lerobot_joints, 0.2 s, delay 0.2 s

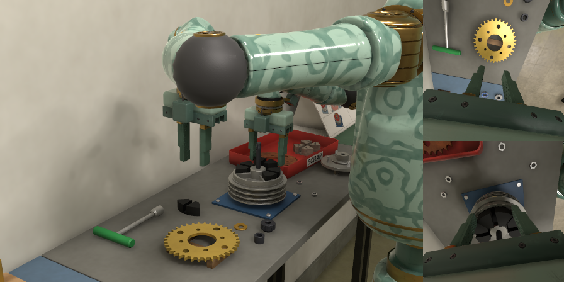R joints 51 16 -63 105 104 -140 -144, 389 -42 937, 0 1 -100, -100 0 0, 67. L joints 96 72 -94 128 122 -106 -1, 359 305 1052, 1 0 -100, -100 1 -1, 34. Torso joints 391. Base. Camera -196 1081 1402, 53 -79 -32, -83 -56 0
{"right_j1.pos": 50.9, "right_j2.pos": 15.6, "right_j3.pos": -62.9, "right_j4.pos": 104.8, "right_j5.pos": 104.3, "right_j6.pos": -139.7, "right_j7.pos": -144.3, "right_grip.pos": 60, "left_j1.pos": 95.8, "left_j2.pos": 71.9, "left_j3.pos": -93.6, "left_j4.pos": 128.2, "left_j5.pos": 122.1, "left_j6.pos": -106.0, "left_j7.pos": -0.6, "left_grip.pos": 31, "t1.pos": 391.0, "forward.pos": 0.0, "left.pos": 0.0, "turn_left.pos": 0.0}

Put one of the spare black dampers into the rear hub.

{"right_j1.pos": 49.1, "right_j2.pos": 15.3, "right_j3.pos": -62.1, "right_j4.pos": 104.3, "right_j5.pos": 102.0, "right_j6.pos": -139.4, "right_j7.pos": -145.9, "right_grip.pos": 55, "left_j1.pos": 95.9, "left_j2.pos": 71.8, "left_j3.pos": -93.6, "left_j4.pos": 128.2, "left_j5.pos": 122.2, "left_j6.pos": -106.1, "left_j7.pos": -0.6, "left_grip.pos": 31, "t1.pos": 390.4, "forward.pos": 0.0, "left.pos": 0.0, "turn_left.pos": 0.0}
